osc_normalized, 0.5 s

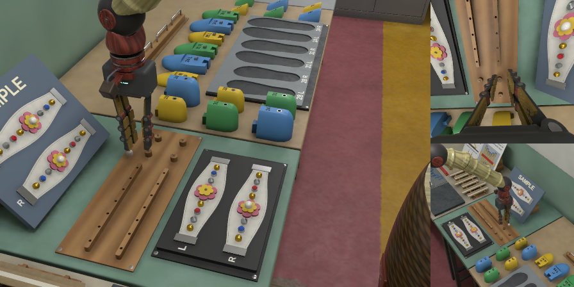R 701 -189 61, 0 0 -100, 100 -5 0, 25. Camera 362 523 651, 19 -77 -62, -97 -23 0

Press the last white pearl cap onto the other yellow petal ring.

[0.164, -0.069, -0.060, 0.000, 0.000, 0.000, 0.62]
